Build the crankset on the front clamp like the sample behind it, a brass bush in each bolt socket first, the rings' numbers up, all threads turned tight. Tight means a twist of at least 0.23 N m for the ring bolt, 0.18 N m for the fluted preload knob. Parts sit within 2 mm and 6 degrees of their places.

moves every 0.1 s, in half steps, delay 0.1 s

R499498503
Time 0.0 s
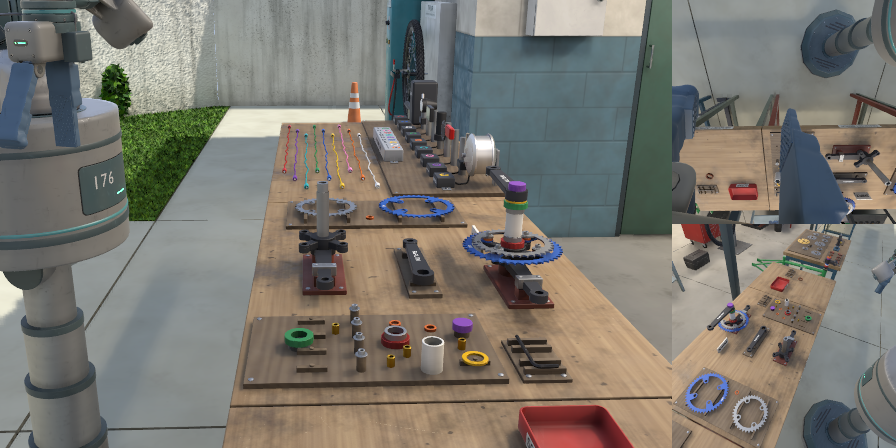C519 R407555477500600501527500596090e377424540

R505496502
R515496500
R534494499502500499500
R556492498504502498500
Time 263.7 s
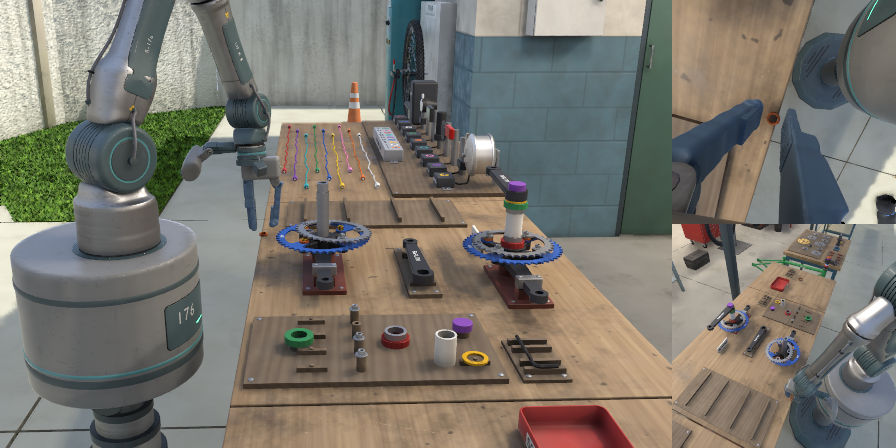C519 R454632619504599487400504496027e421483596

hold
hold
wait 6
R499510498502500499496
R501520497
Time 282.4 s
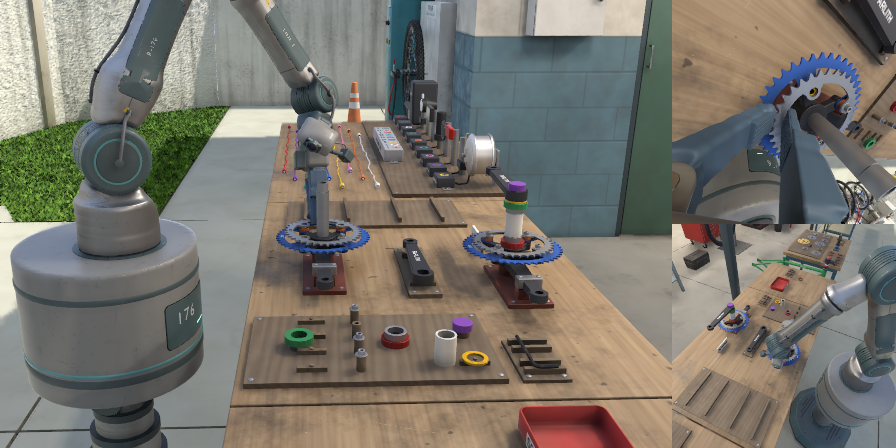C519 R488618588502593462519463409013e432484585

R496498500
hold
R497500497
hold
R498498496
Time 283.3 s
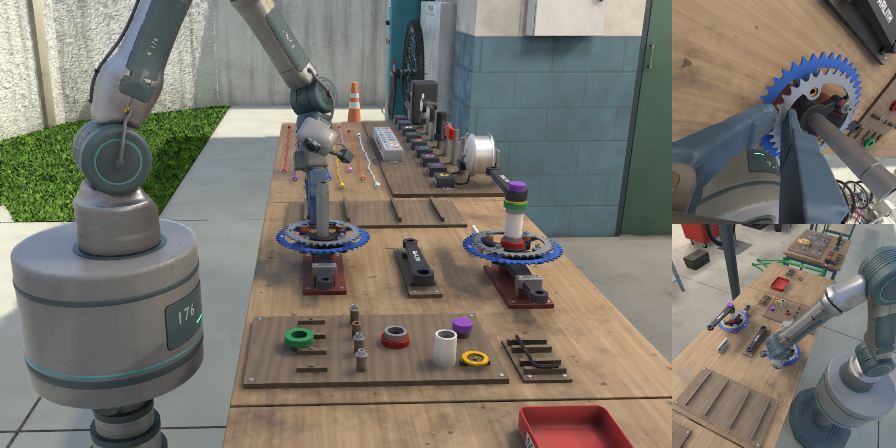C519 R488618588503592462519462409013e432484586

R497500499
hold
R497500499501500497500
hold
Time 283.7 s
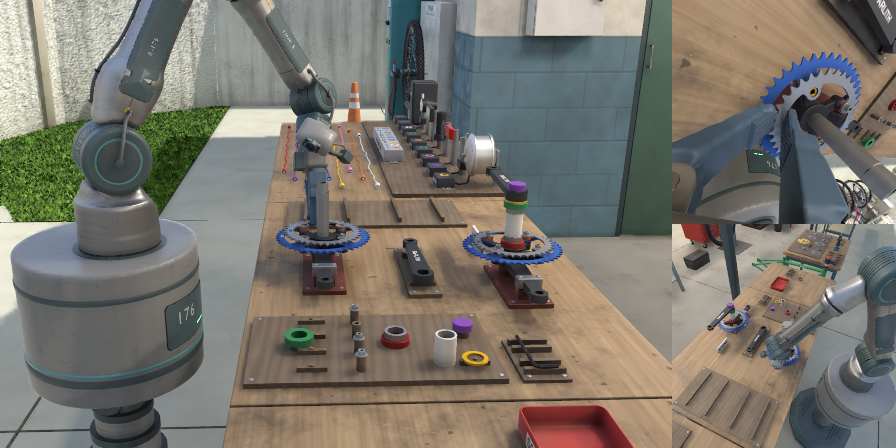C519 R488618588503592461518461410013e433485586

hold
R499500498
R499500498499500498500
hold
hold
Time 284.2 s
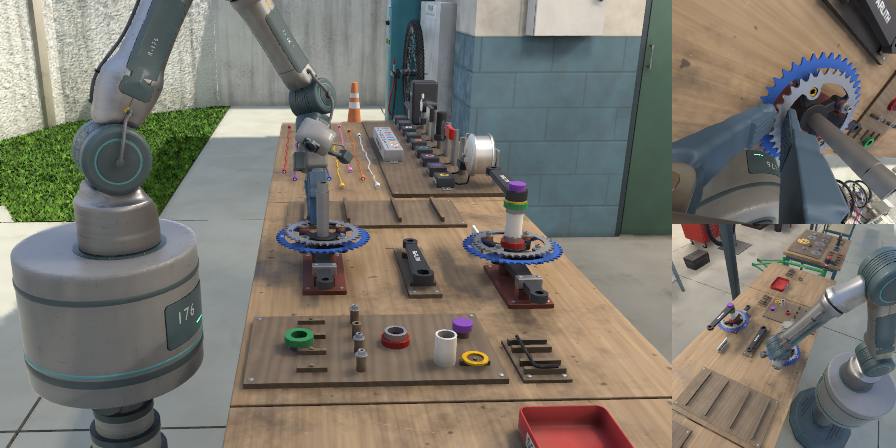C519 R488619588504592461518461410013e433485586

R497500499
R497502499501500497500
hold
R497498499500500500500
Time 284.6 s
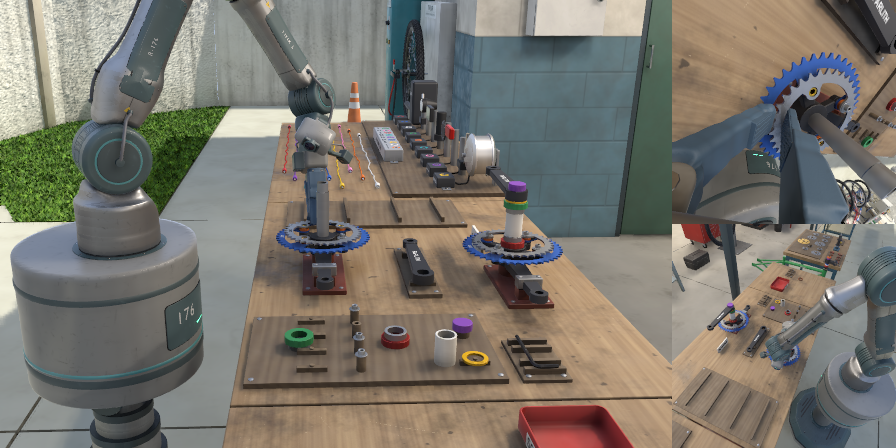C519 R488619588504592460518460410013e433485586

hold
hold
R497498499502500499500
hold
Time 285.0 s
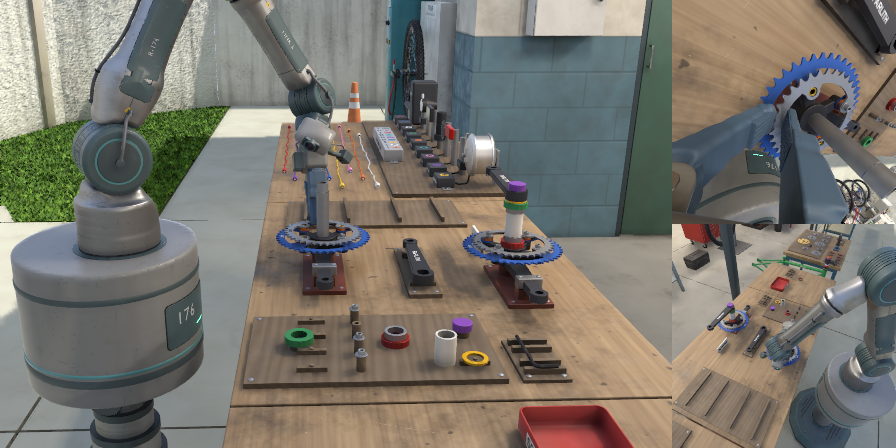C519 R488619588504591460518460410013e433485587

hold
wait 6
R498498501499500498500
hold
R498500501499500498500
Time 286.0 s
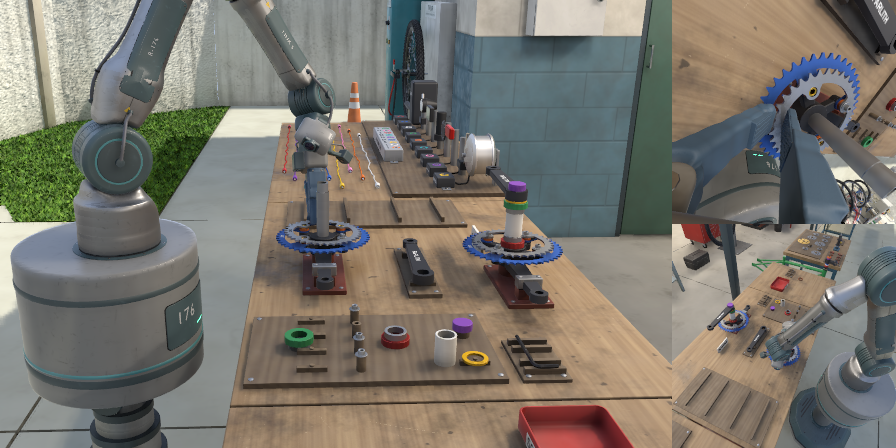C519 R488619588505591460518459410013e433485587

R500500500
hold
R499500503
R496500502501500497500
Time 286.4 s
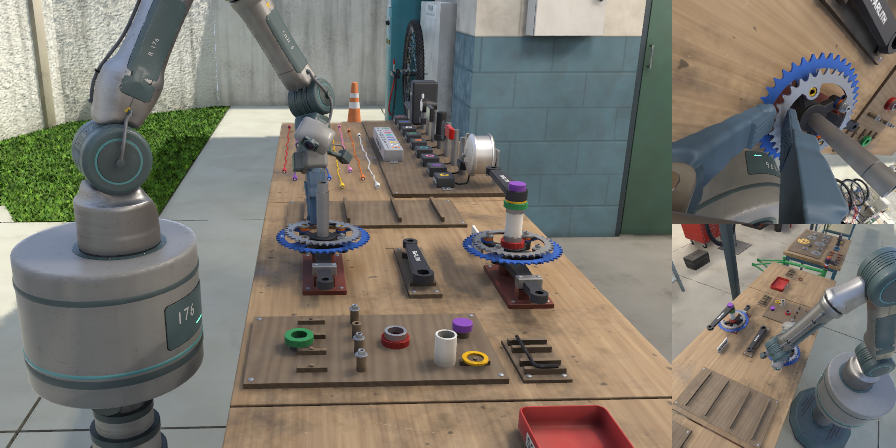C519 R488619588505591459518459411012e433485587

hold
R496498500
R496498500500498500500
hold
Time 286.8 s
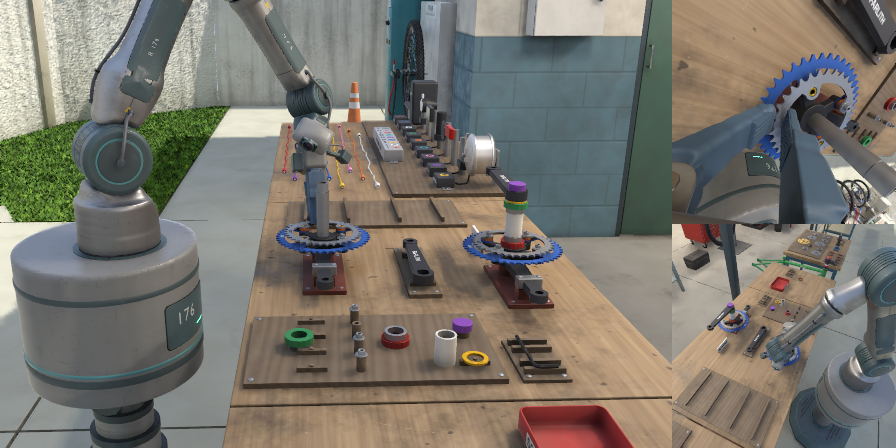C519 R488619588506591459517458411012e432485587

R497498499
hold
R500498500
hold
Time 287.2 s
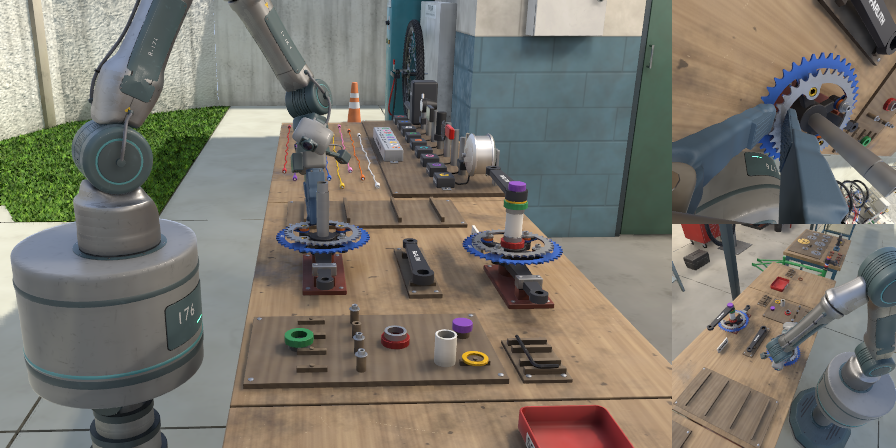C519 R488619588507591459518458411012e432485587

R498498501
R496498502
R496498502502500499500
hold
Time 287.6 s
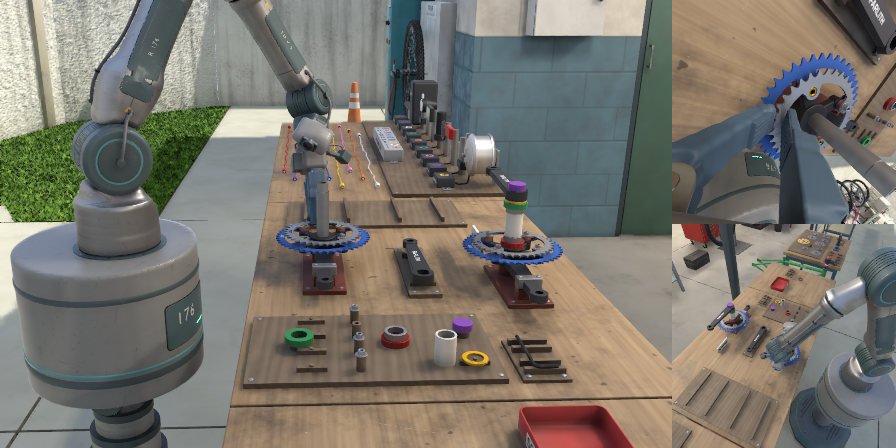C519 R488619588507591459517458411012e432485587

R496498500
R497498499
hold
hold
hold
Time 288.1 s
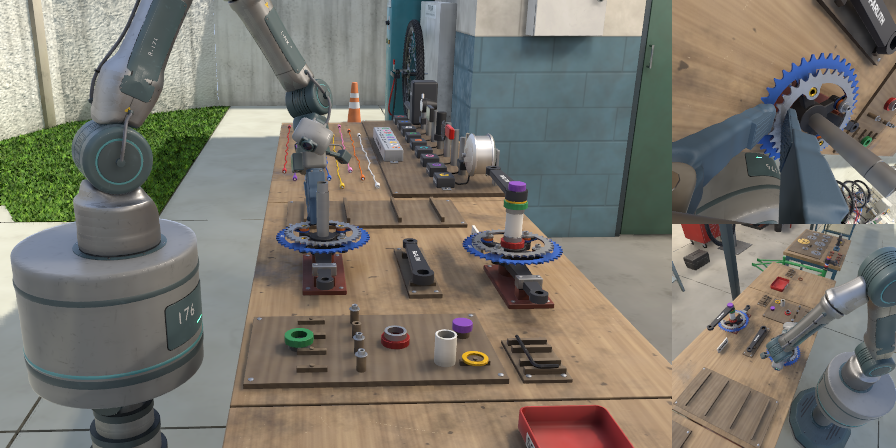C519 R488619588507591459517458411012e432485587

R497498499501498497500
hold
R497498499500500500500
hold
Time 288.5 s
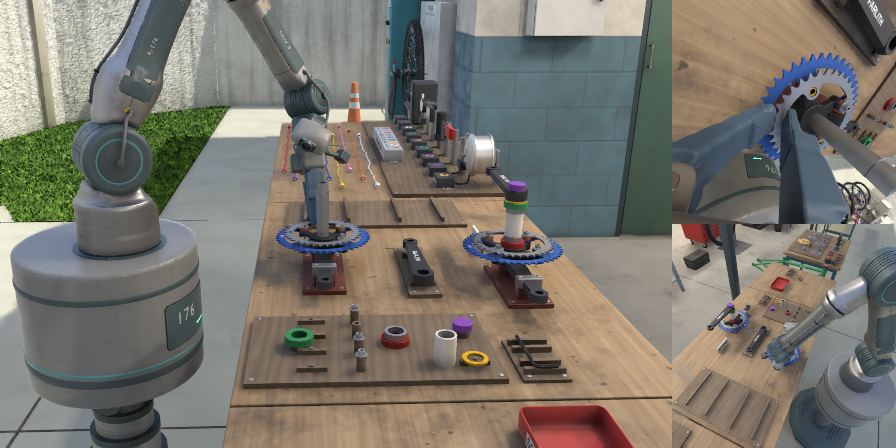C519 R488619588508591459517458411012e432484587

hold
hold
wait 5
R497496499500500500510
R497496499500500500504
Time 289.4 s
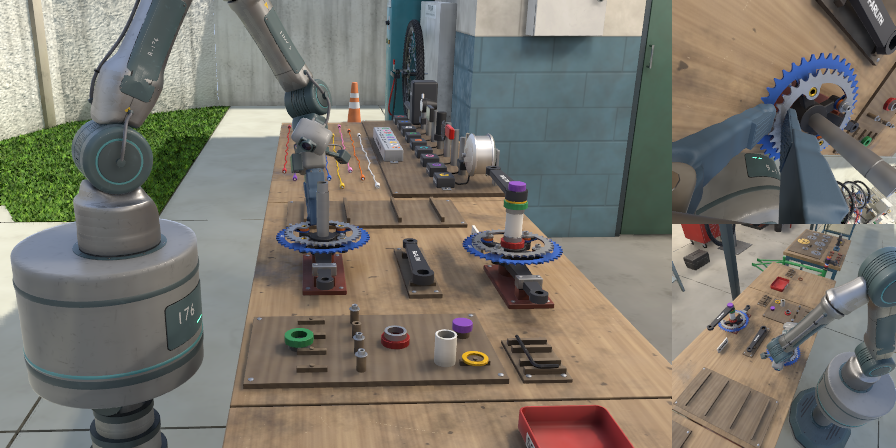C519 R488619588507591459517458411012e432484587

hold
hold
hold
R497496499
